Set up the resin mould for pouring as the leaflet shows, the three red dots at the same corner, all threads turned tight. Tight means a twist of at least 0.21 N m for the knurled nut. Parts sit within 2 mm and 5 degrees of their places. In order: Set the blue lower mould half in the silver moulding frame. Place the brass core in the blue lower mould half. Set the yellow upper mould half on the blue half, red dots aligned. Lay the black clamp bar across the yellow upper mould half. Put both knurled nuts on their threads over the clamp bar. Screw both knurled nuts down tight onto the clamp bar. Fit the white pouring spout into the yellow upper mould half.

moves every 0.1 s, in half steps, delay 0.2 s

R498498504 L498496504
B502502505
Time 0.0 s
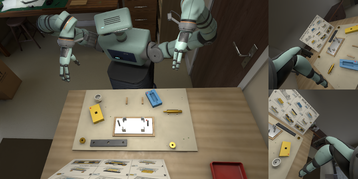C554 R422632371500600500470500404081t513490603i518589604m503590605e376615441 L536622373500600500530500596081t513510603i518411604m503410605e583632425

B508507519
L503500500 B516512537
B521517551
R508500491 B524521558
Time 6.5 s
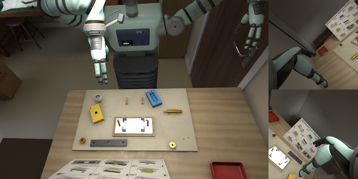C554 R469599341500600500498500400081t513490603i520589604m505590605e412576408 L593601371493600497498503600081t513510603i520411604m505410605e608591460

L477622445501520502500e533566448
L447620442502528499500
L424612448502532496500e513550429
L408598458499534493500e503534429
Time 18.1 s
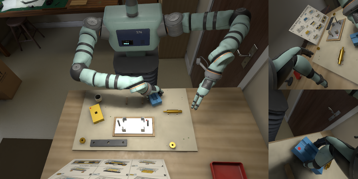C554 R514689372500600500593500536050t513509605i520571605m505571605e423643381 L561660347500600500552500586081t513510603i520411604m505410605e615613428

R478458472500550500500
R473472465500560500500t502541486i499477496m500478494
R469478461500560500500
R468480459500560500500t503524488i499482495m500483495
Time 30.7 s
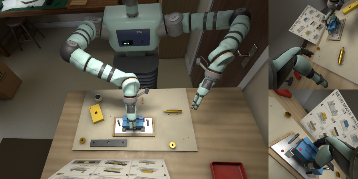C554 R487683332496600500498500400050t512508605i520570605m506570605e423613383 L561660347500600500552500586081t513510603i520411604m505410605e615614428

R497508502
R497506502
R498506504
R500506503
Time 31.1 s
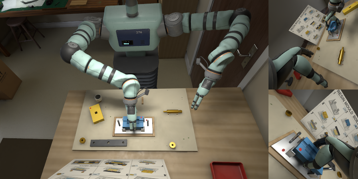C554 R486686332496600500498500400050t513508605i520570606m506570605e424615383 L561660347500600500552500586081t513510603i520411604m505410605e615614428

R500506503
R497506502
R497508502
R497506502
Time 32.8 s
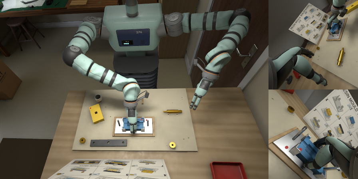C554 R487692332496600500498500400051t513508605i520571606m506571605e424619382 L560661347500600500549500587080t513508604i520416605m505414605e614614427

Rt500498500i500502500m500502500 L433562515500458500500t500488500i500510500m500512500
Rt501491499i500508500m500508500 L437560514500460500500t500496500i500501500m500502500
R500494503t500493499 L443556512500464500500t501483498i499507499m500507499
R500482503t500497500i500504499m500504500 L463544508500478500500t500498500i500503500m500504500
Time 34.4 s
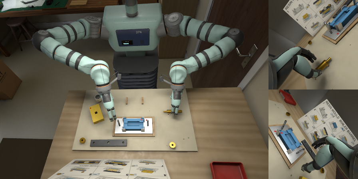C554 R463667338498600498521499402065t513501604i520577605m506578605e391607397 L538687351500600500502500600033t513483604i520438605m505438605e604624406

R410488525503476498500
R432490518502480499500
R459494512503488500500
R482496506
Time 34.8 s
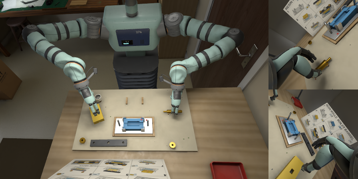C554 R440664344500600499543499410065t513501604i520577605m506578605e373609412 L538687351500600500502500600033t513483604i520438605m505438605e604624406

R494496502500498500500
hold
hold
L501504504
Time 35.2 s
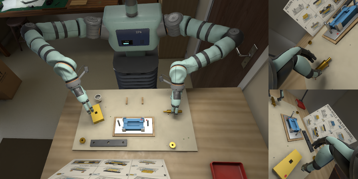C554 R434664346500600500548500412065t513501604i520577605m506578605e369610417 L538687351500600500502500600033t513483604i520438605m505438605e604624406

L502514503
L502520503
L501520502t500498500i500503500m500503500
L501518502t500496500i500505500m500505500
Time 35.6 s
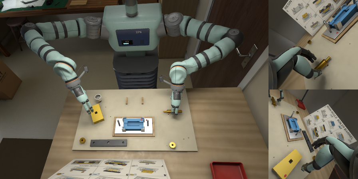C554 R434664346500600500548500412065t513501604i520577605m506578605e369610417 L538689351500600500502500600033t513483604i520438605m505438605e604625406

L501514502t500496500i500505500
L500506503t500496500m500504500
L500500503t500499500m500501500
Lt500491499i500505499m500504499
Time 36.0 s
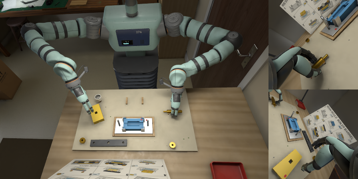C554 R434664346500600500548500412065t513501604i520577605m506578605e369610417 L538693351500600500502500600027t513481604i520441605m505441605e604628405

Lt500497500i500503500m500503500
Lt500497500i500505500m500504500
Lt500498500i500499500m500499500
hold
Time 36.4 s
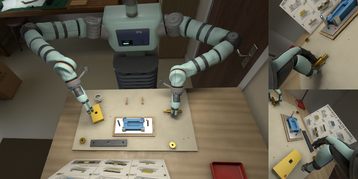C554 R434664346500600500548500412065t513501604i520577605m506578605e369610417 L538694351500600500502500600018t513476604i520445605m505445605e604628405

Li500503499m500502499
Lt501490497i499509498m500507498
Lt502482493i498513496m499511496
Lt502479492i498513496m499512496
Li498513496
Lt502480492
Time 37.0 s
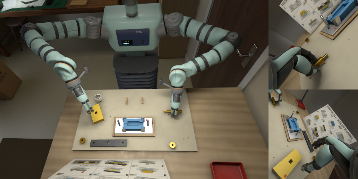C554 R434664346500600500548500412065t513501604i520577605m506578605e369610417 L538694351500600500502500600014t513473604i520447605m506446605e604628405

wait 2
L500482503
L500460503
L500428503e498454507
L496406501e496444508
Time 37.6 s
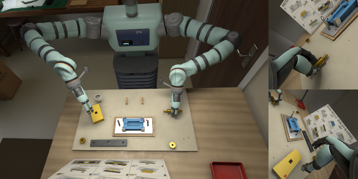C554 R434664346500600500548500412065t513501604i520577605m506578605e369610417 L538692351500600500502500600012t513472604i519448605m505448605e604628405

L477406493e484456492
L452420484
L426452474
L407482466
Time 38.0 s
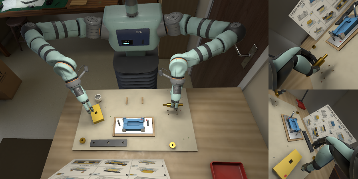C554 R434664346500600500548500412065t513501604i520577605m506578605e369610417 L534674350500600500502500600012t513472604i519448605m505448605e603618406

L400494464500500500500
L399496465
L400496467
L401498468
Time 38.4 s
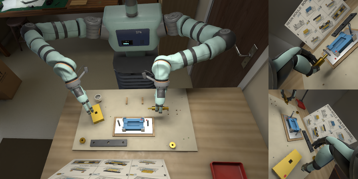C554 R434664345500600500548500412065t513501604i520577605m506578605e369610417 L514670342500600501502499600012t513472604i519448605m505448605e587616393

L407504469
L417512471
L442528482
L471544492
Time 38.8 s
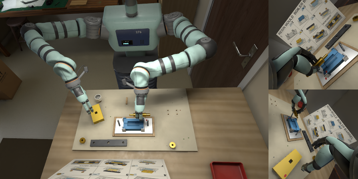C554 R434664346500600500548500412065t513501604i520577605m506578605e369610417 L495671336500600501502499600012t513472604i519448605m505448605e566617383

L493544498
R505496503 L503536500
L502518503
L502504503
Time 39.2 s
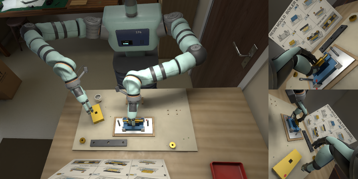C554 R434664346500600500548500412065t513501604i520577605m506578605e369610417 L486680332500600501502499600012t513472604i519448605m505448605e557623380

hold
hold
hold
hold
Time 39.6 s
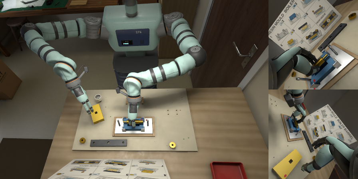C554 R434664346500600500548500412065t513501604i520577605m506578605e369610417 L486682332500600501502499600012t513472604i519448605m505448605e557625380

L504496502
L505496503
hold
hold
hold
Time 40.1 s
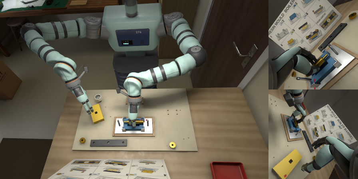C554 R434664346500600500548500412065t513501604i520577605m506578605e369610417 L487682333500600500502500600012t513472604i519448605m505448605e558625380

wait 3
L503498500
L502500499500502500500
L502502499499502498500
L503506500
L502508503
L502506503
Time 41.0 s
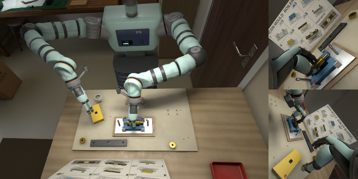C554 R434664346500600500548500412065t513501604i520577605m506578605e369610417 L487683332500600500503500600012t513472604i519448605m505448605e558626380

L501504502t501481492m500511494
L500502503
L500500503
Lt501480492i499511496m499509496
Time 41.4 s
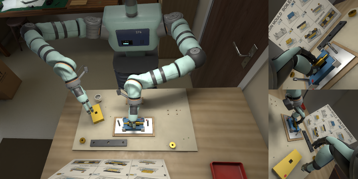C554 R434664346500600500548500412065t513501604i520577605m506578605e369610417 L487685332501600500503500600012t513472604i519448605m505448605e557627379

hold
hold
R502500503500492500500t500497500i500503500m500503500 L501496502t501489497i499506498m500505498
R502506506500480500500 Lt501500500i499500500m501500500
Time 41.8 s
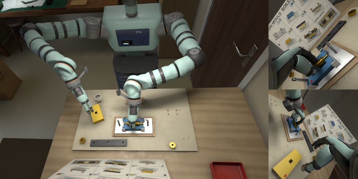C554 R434664346500600500548500412065t513501604i520577605m506578605e369610417 L486686332501600500503500600012t512473604i520448605m505448604e557628379

R503514508500464500500 Lt500501500i500499500m500499500
R503520508500448500500 Lt500501500i500498500m500498500
R503522508500442500500 Lt500503500i500497500m500497500
R503522508500440500500 Lt500503500i500496500m500497500
